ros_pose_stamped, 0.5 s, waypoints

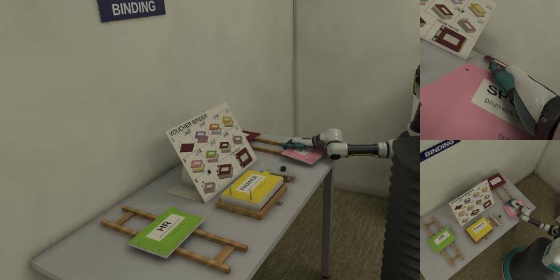R 540 -373 -13, 57 1 -82, 77 -35 53, 0, tips 53 101 77, 22 52 77, 5 53 80, -12 49 78, -29 49 72. Base. Camera 518 1193 696, 22 -91 -36, -97 -20 -9
pose: {position: {x: 0.5396, y: -0.3735, z: -0.0132}, orientation: {x: 0.783, y: 0.544, z: 0.249, w: 0.167}}
gripper: {position: 0.0000}
thumb: {thumb_x: 0.0530, thumb_y: 0.1006, thumb_z: 0.0773}
index: {index_x: 0.0224, index_y: 0.0522, index_z: 0.0775}
middle: {middle_x: 0.0050, middle_y: 0.0526, middle_z: 0.0800}
ring: {ring_x: -0.0121, ring_y: 0.0490, ring_z: 0.0779}
little: {little_x: -0.0293, little_y: 0.0487, little_z: 0.0725}
base: {forward: 0.0000, left: 0.0000, turn_left: 0.000}

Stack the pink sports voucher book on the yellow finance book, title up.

pose: {position: {x: 0.5390, y: -0.3738, z: -0.0107}, orientation: {x: 0.783, y: 0.545, z: 0.249, w: 0.167}}
thumb: {thumb_x: 0.0540, thumb_y: 0.1006, thumb_z: 0.0773}
index: {index_x: 0.0224, index_y: 0.0504, index_z: 0.0728}
middle: {middle_x: 0.0050, middle_y: 0.0507, middle_z: 0.0747}
ring: {ring_x: -0.0121, ring_y: 0.0478, ring_z: 0.0735}
little: {little_x: -0.0293, little_y: 0.0475, little_z: 0.0695}
